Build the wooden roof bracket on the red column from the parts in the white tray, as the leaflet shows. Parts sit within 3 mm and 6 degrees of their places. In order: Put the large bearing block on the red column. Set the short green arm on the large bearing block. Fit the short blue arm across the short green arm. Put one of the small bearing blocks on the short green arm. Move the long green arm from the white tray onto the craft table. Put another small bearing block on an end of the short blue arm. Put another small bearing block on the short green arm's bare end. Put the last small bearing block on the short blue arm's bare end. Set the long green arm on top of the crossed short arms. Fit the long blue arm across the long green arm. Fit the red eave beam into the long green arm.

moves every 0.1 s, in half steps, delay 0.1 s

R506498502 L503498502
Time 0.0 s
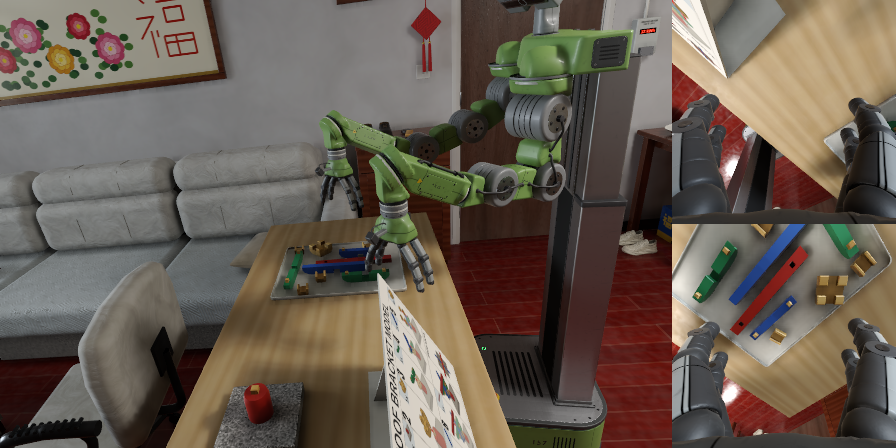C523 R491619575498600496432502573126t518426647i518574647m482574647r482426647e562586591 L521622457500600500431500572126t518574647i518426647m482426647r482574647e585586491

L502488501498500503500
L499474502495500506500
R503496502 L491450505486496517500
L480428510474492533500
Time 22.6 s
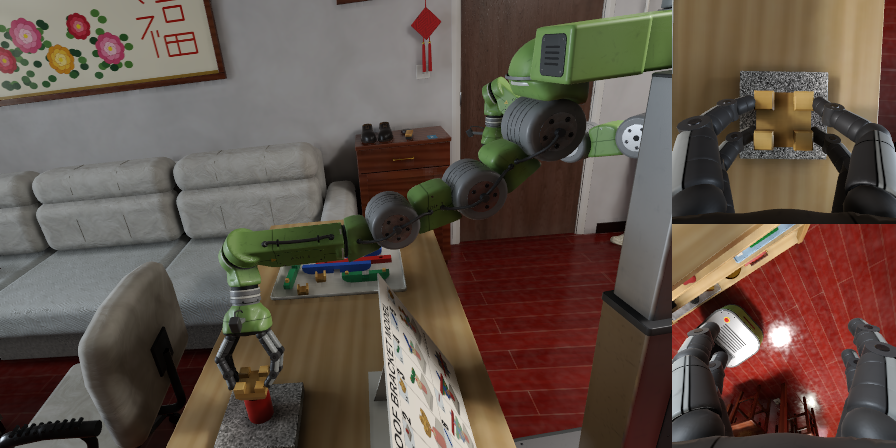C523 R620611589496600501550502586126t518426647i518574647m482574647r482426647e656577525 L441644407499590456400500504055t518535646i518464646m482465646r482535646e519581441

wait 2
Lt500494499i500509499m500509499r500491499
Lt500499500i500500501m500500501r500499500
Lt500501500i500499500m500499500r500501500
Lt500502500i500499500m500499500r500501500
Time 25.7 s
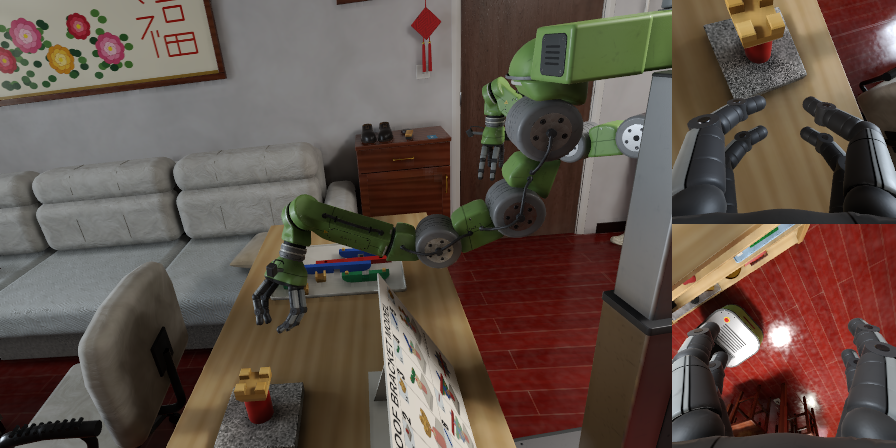C523 R620611589496600501550502586126t518426647i518574647m482574647r482426647e656577525 L450638445463584460413484547036t518526646i518474646m482474646r482526646e545603455

L550516605498538503500t500500501i500501500m500501500r500499500
L554516606499538502500t500496499i500506499m500506499r500494499
L557518603500538500500t500501500i500498501m500497501r500502501
L559516600498536499500i500498501
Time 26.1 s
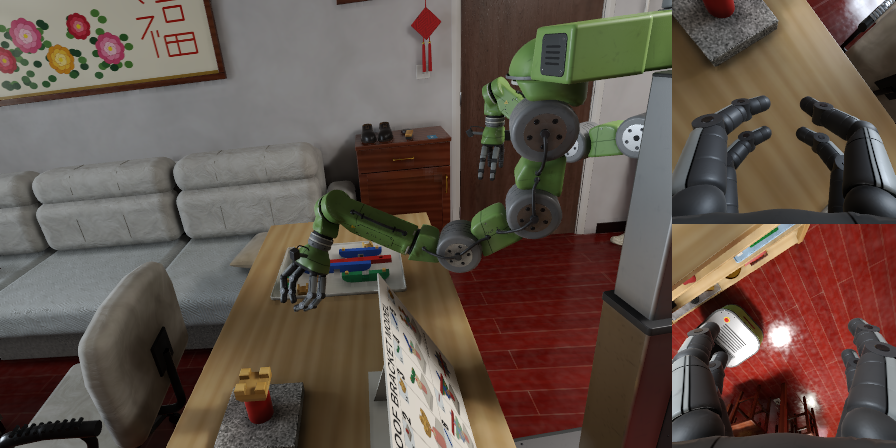C523 R620611589496600501550502586126t518426647i518574647m482574647r482426647e656577525 L459641468451582471430483569028t518523646i518479646m482479646r482521645e558610460

L563516598497536498500
L567514596498536496500t500501501
L570514593499536494500
L571514591499536494500
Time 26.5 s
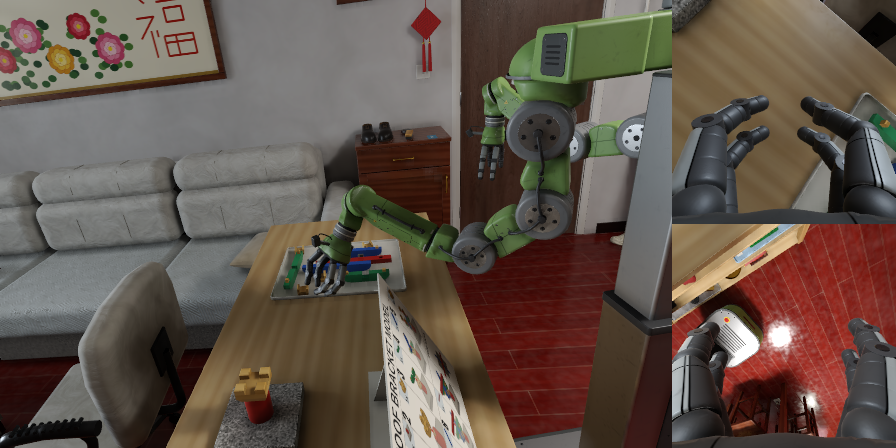C523 R620611589496600501550502586126t518426647i518574647m482574647r482426647e656577525 L472645489447583483450486585032t518524647i518477647m482476646r482523646e568614462

L575514589498536493500
L578514589496534492500
L579514587495534491500
L581516584495534491500
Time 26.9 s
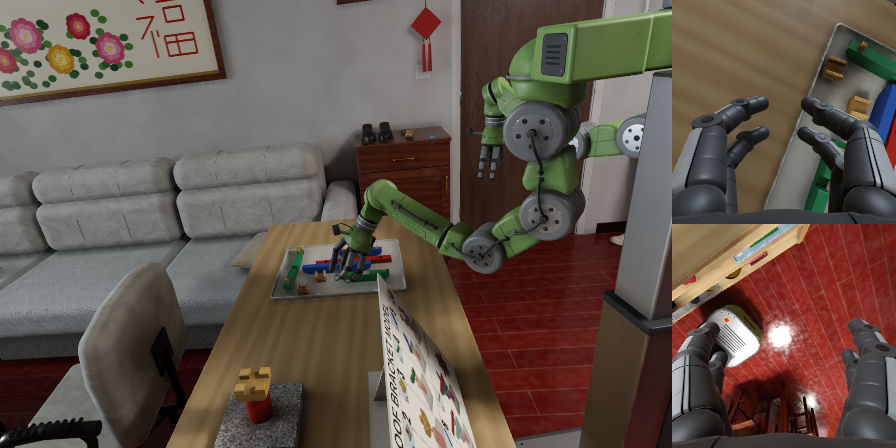C523 R620611589496600501550502586126t518426647i518574647m482574647r482426647e656577525 L488648509448585494472490596032t518524647i518477647m482476646r482524646e575615463

L583516583495532491500
L581516579493530492500
L574518568492528491500
L561520552493524492500
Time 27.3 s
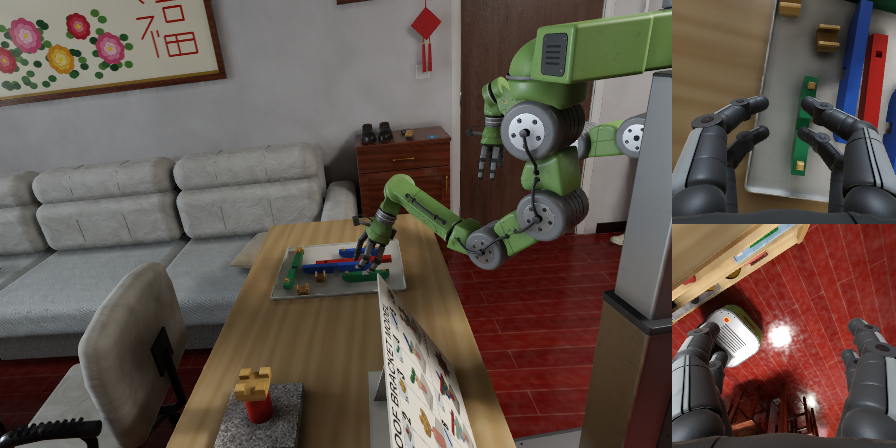C523 R620611589496600501550502586126t518426647i518574647m482574647r482426647e656577525 L505652527452588500495497600032t518524647i518477647m482476646r482524646e579615465

L541518535498516493500
L524516519498508496500
L511506506
hold
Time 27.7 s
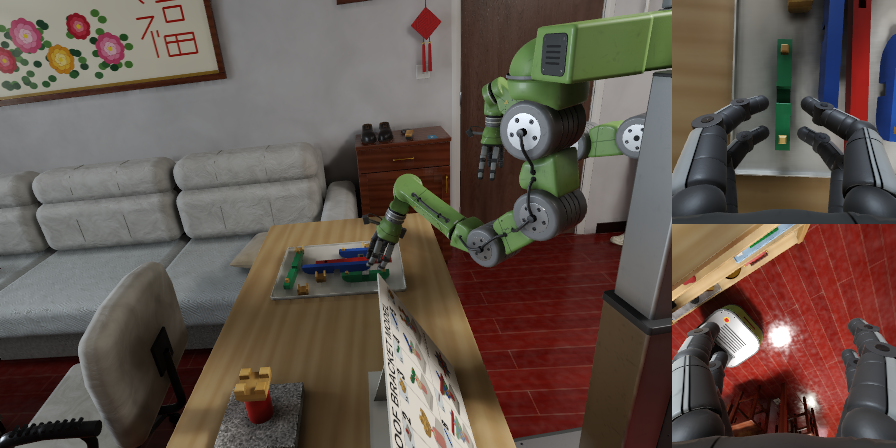C523 R620611589496600501550502586126t518426647i518574647m482574647r482426647e656577525 L512656534455590502505500600032t518524647i518477647m482476646r482524646e580615468

L501498498501500498500
hold
hold
hold
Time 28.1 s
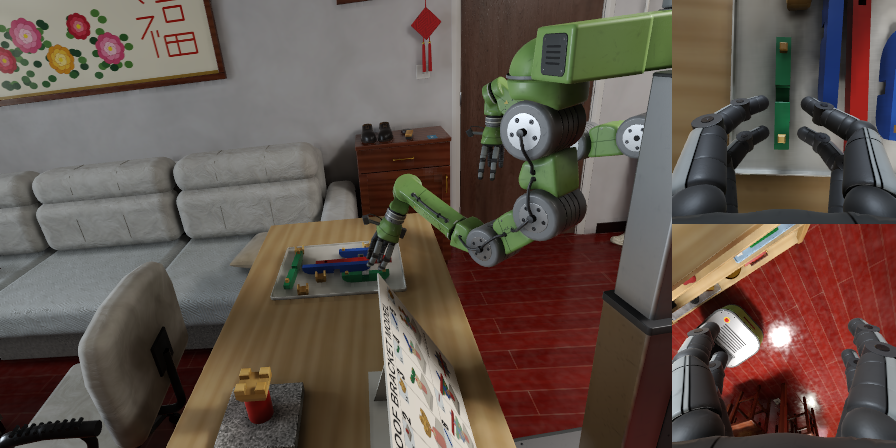C523 R620611589496600501550502586126t518426647i518574647m482574647r482426647e656577525 L512656534456590502505500600032t518524647i518477647m482476646r482524646e580615468

hold
hold
hold
L500498497
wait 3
L505504497
L508514496
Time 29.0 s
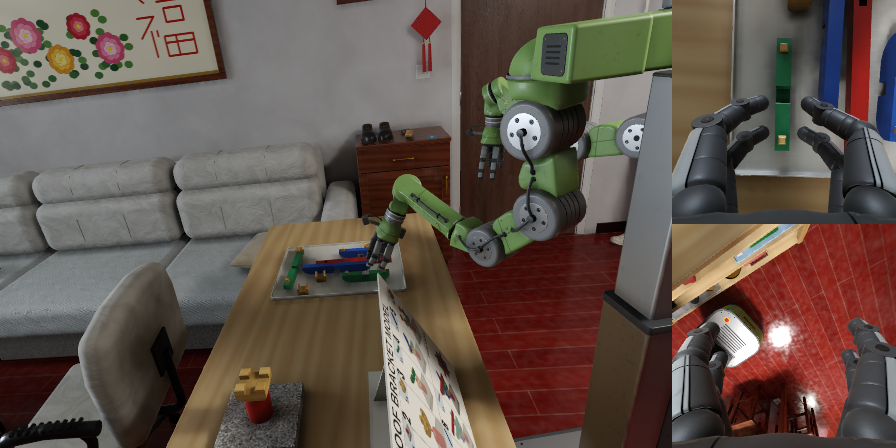C523 R620611589496600501550502586126t518426647i518574647m482574647r482426647e656577525 L512656534456590502505500600032t518524647i518477647m482476646r482524646e580615468

L508526496
L504534498
L501534498
L501528498
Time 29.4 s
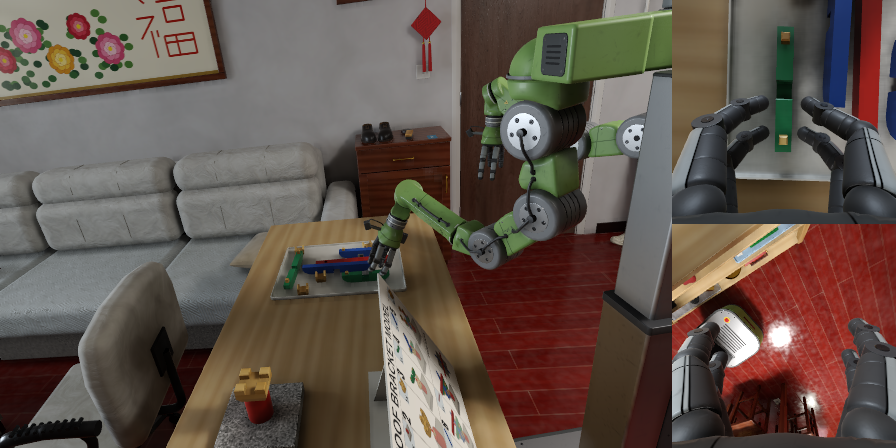C523 R620611589496600501550502586126t518426647i518574647m482574647r482426647e656577525 L513661533456590502505500600032t518524647i518477647m482476646r482524646e581616467

L501518498
L502512497
hold
hold
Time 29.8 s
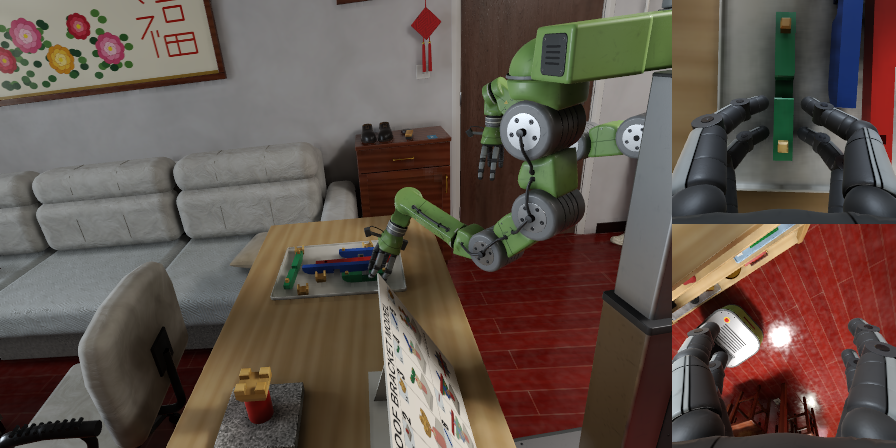C523 R620611589496600501550502586126t518426647i518574647m482574647r482426647e656577525 L513666533456590502504500600032t518524647i518477647m482476646r482524646e581617467

hold
Lt500494500i500505500m500504500r500496500
hold
Lt500494500i500505500m500504500r500496500
Lt500494500i500505500m500504500r500496500
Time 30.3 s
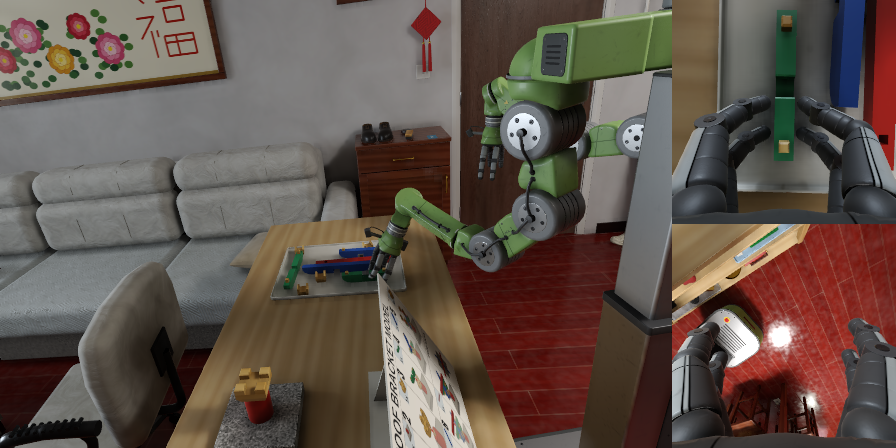C523 R620611589496600501550502586126t518426647i518574647m482574647r482426647e656577525 L513666533456590502505500600024t518520647i518480647m482478646r482521646e581617466

Lt500494500i500505500m500504500r500496500
Lt500497500i500502500m500504500r500496500
Lt500500499i500500499m500504500r500496500
Lm500499500r500496500
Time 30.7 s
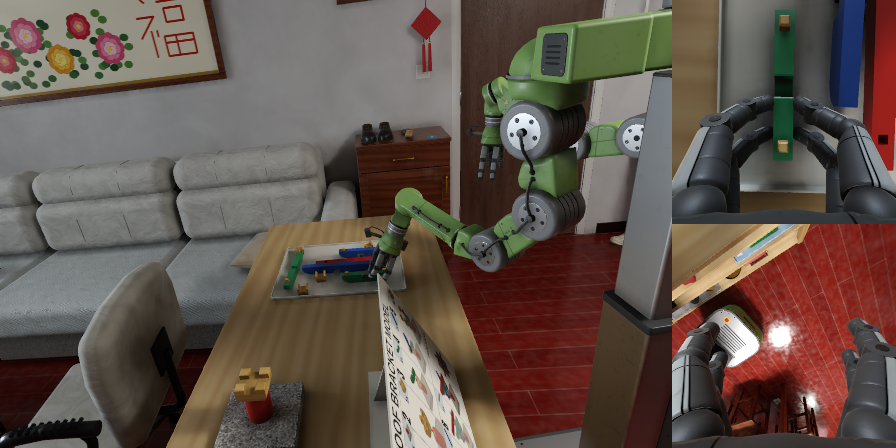C523 R620611589496600501550502586126t518426647i518574647m482574647r482426647e656577525 L513666533456590502505500600018t518516648i518482647m482482647r482517646e581617466

Lt500493497i500508497m500505498r500495498
Lt500489497i500515496m500512496r500490496
Lt500486495i500519493m500518493r500485493
hold
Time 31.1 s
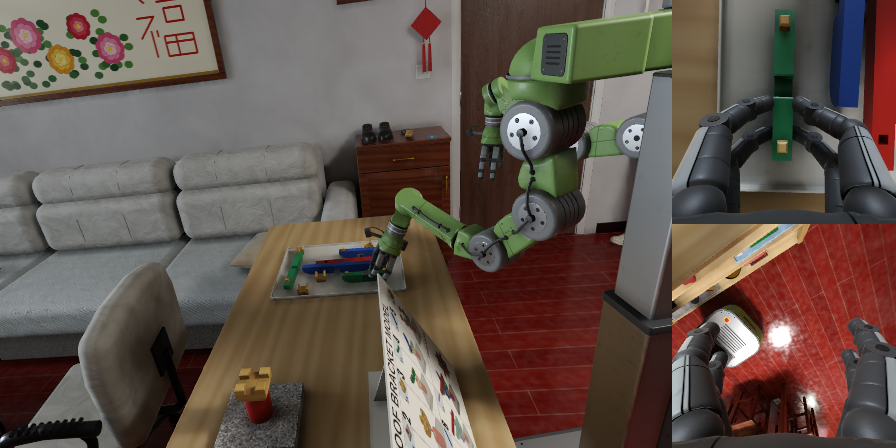C523 R620611589496600501550502586126t518426647i518574647m482574647r482426647e656577525 L513666533456590502505500600016t518514646i518483646m482483646r482515646e581617466

hold
hold
L501490498
L501474498
L488456486500494503500
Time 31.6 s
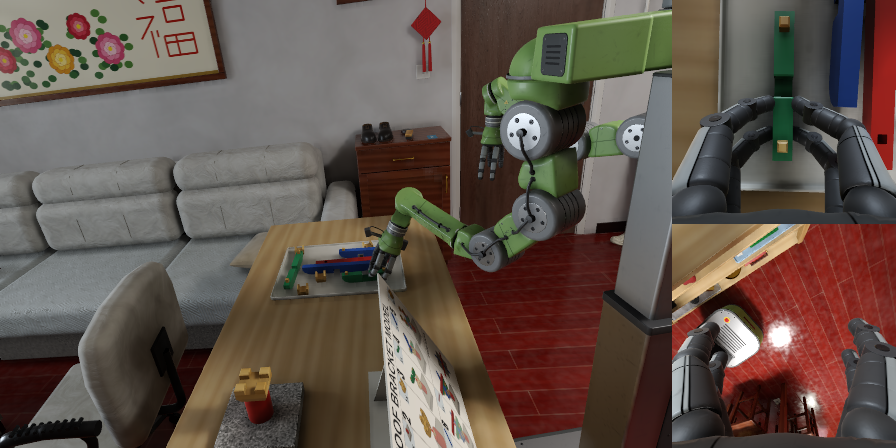C523 R620611589496600501550502586126t518426647i518574647m482574647r482426647e656577525 L513665533456590502505500600015t518514647i518483647m482484646r482514646e581617466

L464444464503484505500
L442446442506476505500
L428458426508470506500
L425468418505466507500
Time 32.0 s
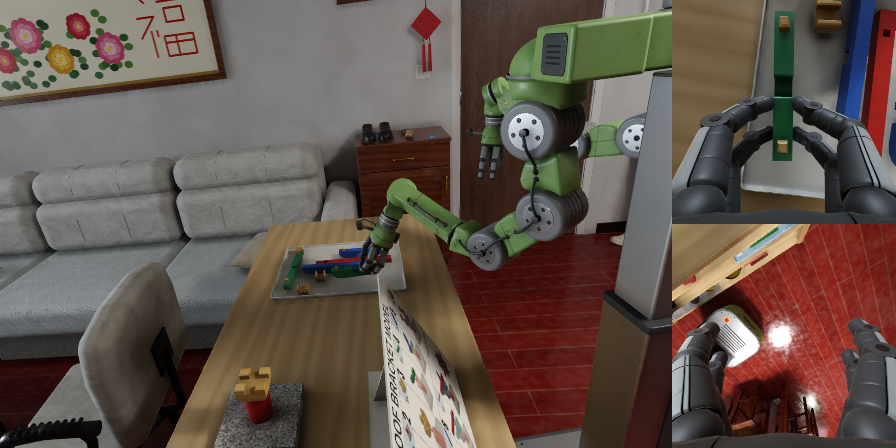C523 R620611589496600501550502586126t518426647i518574647m482574647r482426647e656577525 L504655525453589500492496600015t518514647i518483647m482484646r482514646e580616465

L423472414504464508500
L423472414504464508500
L427474412502464507500
L431474410503462505500
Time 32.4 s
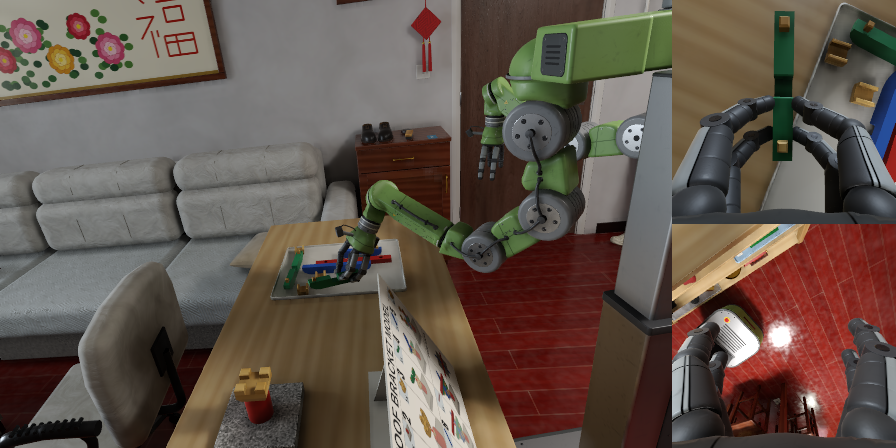C523 R620611589496600501550502586126t518426647i518574647m482574647r482426647e656577525 L487650507451587491468492594015t518514647i518483647m482484646r482514646e576615463

L430474407503462505500
L432474406502462504500
L434474405500462503500
L437474405500462503500
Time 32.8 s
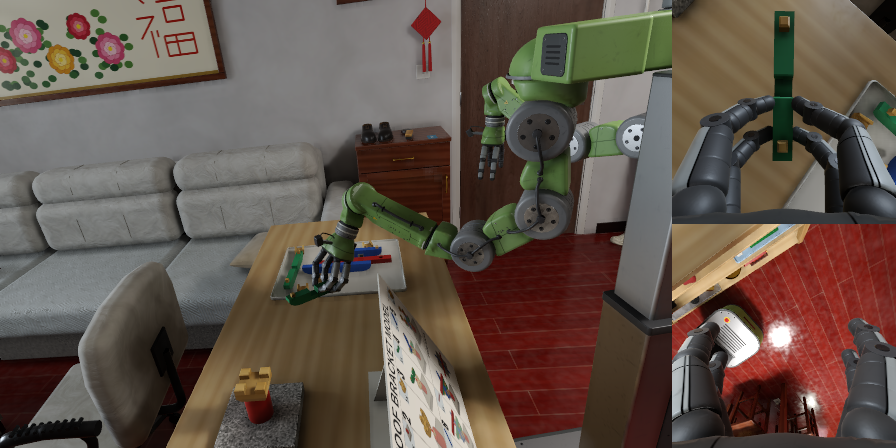C523 R620611589496600501550502586126t518426647i518574647m482574647r482426647e656577525 L473645487453586479443489582015t518514647i518483647m482484646r482514646e568613463

L441474403500462503500
L442474402500462500500
L445474398501462498500
L448472398501462498500
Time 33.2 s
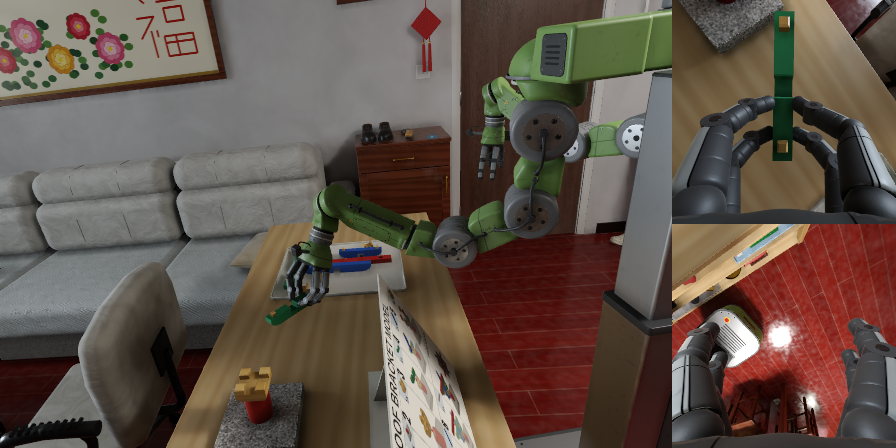C523 R620611589496600501550502586126t518426647i518574647m482574647r482426647e656577525 L460640466460586467423489563015t518514647i518483647m482484646r482514646e556608461

L452472396501460496500
L456472394501460496500
L457472393502460494500
L461476394501462493500
